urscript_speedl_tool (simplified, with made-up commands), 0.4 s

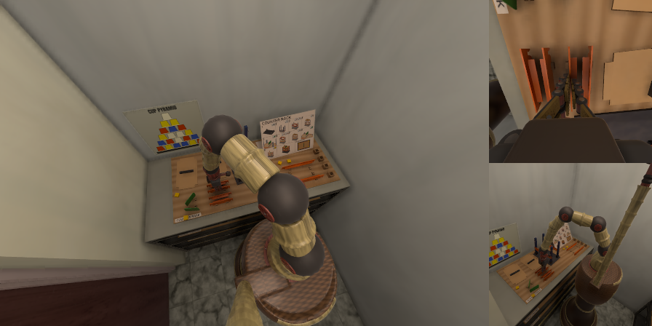R -168 997 429, 0 100 0, -26 0 96, 2. Base. Camera 1053, 0 85 53, 100 0 0

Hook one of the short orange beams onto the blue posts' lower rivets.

speedl(in_tool([-0.005, -0.002, -0.065, 0.00, 0.00, 0.00]), a=5)
rq_move(255)
set_base([0.000, 0.000, 0.000])
